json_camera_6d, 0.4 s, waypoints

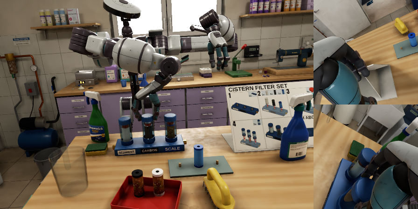R -44 54 1009, 6 95 31, -99 1 16, 49, tips 21 23 153, 31 92 155, 6 92 154. L 300 -197 1105, 6 95 30, -28 -27 92, 46, tips 21 -25 153, 30 -91 155, 5 -92 154. Base. Camera 522, -7 -95 -31
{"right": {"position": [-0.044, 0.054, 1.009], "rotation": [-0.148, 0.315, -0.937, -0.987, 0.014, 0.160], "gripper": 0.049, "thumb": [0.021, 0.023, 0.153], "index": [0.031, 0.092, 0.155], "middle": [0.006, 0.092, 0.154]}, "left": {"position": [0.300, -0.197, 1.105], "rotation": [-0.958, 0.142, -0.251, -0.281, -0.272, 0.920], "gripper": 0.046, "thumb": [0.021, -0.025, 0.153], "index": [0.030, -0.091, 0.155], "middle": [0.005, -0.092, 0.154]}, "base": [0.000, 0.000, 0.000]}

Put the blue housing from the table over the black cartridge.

{"right": {"position": [-0.042, 0.055, 1.011], "rotation": [-0.123, 0.318, -0.940, -0.990, 0.022, 0.137], "gripper": 0.049, "thumb": [0.020, 0.022, 0.153], "index": [0.031, 0.093, 0.155], "middle": [0.006, 0.092, 0.154]}, "left": {"position": [0.300, -0.197, 1.105], "rotation": [-0.960, 0.134, -0.247, -0.276, -0.278, 0.920], "gripper": 0.047, "thumb": [0.021, -0.024, 0.153], "index": [0.030, -0.091, 0.155], "middle": [0.005, -0.092, 0.154]}, "base": [0.000, 0.000, -0.001]}
